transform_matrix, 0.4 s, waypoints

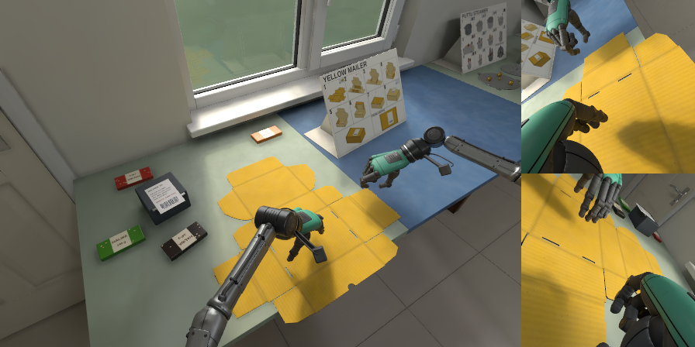R 625 -163 38, 8 16 -98, 18 97 17, 22, tips 17 21 107, 17 73 108, 6 44 74, -10 40 67, -22 39 60. L 521 122 41, 2 -2 -100, -39 92 -2, 96, tips 15 13 123, 21 -106 124, 4 -106 125, -13 -107 122, -28 -104 102. Base. Camera 200 355 679, 67 -23 -70, -34 -94 -2
right matrix: -0.980 0.182 0.077 0.625 0.193 0.968 0.159 -0.163 -0.045 0.171 -0.984 0.038; gripper: 0.022; thumb: 0.017 0.021 0.107; index: 0.017 0.073 0.108; middle: 0.006 0.044 0.074; ring: -0.010 0.040 0.067; little: -0.022 0.039 0.060
left matrix: -0.919 -0.394 0.018 0.521 -0.394 0.919 -0.015 0.122 -0.011 -0.021 -1.000 0.041; gripper: 0.096; thumb: 0.015 0.013 0.123; index: 0.021 -0.106 0.124; middle: 0.004 -0.106 0.125; ring: -0.013 -0.107 0.122; little: -0.028 -0.104 0.102
base: 0.000 0.000 0.000

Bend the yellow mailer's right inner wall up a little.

right matrix: -0.994 -0.113 0.000 0.591 -0.112 0.988 0.106 -0.181 -0.012 0.105 -0.994 0.039; ring: -0.009 0.040 0.066; little: -0.021 0.039 0.060
left matrix: -0.940 -0.341 0.004 0.512 -0.341 0.940 0.002 0.109 -0.004 0.001 -1.000 0.040
